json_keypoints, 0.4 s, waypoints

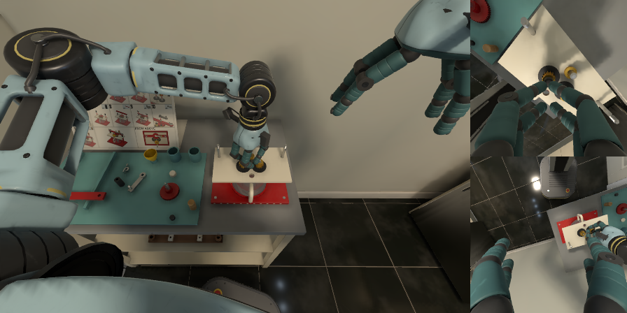R 403 -119 420, 0 0 -100, 0 100 0, 112, tips 19 -66 131, 19 66 131, -19 66 131, -19 -66 131. L 440 83 179, 1 0 -100, 88 -47 0, 1, tips 19 7 132, 19 -10 131, -19 -10 131, -19 10 131. Base. Camera 126 23 585, 60 19 -78, 30 -95 0
{"right": {"points": [403.4, -119.2, 540.2, 403.2, -185.2, 420.2, 403.2, -53.5, 420.1], "thumb": [18.6, -65.9, 131.1], "index": [18.6, 65.7, 131.2], "middle": [-18.6, 65.7, 131.2], "ring": [-18.6, -65.7, 131.2]}, "left": {"points": [439.1, 82.2, 299.4, 449.1, 77.8, 179.5, 430.4, 87.7, 179.4], "thumb": [18.6, 7.2, 131.5], "index": [18.6, -10.2, 131.1], "middle": [-18.6, -10.0, 130.9], "ring": [-18.6, 9.7, 131.2]}, "base": [0.0, 0.0, 0.000]}

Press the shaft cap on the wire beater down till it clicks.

{"right": {"points": [403.0, -118.4, 540.2, 402.9, -184.4, 420.3, 402.9, -52.7, 420.2]}, "left": {"points": [437.4, 82.5, 293.4, 446.7, 77.4, 173.5, 429.0, 86.8, 173.4], "thumb": [18.7, -1.7, 128.0], "index": [18.6, 2.6, 126.8], "middle": [-18.6, 1.8, 127.3], "ring": [-18.6, -3.0, 126.6]}, "base": [-0.2, 0.0, 0.000]}
